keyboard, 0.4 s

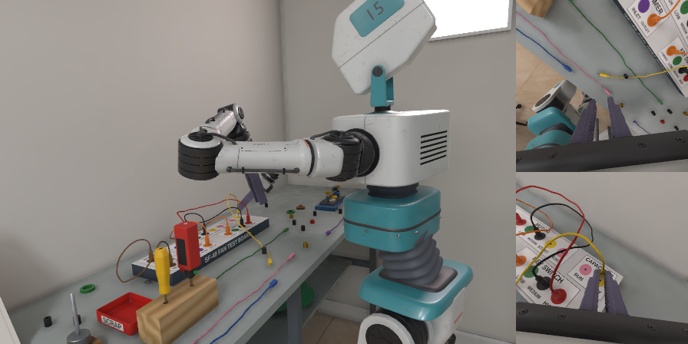R -97 389 1437, -71 71 2, 3 0 100, 11. L -8 255 1023, 27 96 11, -37 0 93, 24. Base. Camera 1324, -1 17 99, 100 6 0

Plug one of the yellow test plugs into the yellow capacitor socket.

R> f12 s1 x11
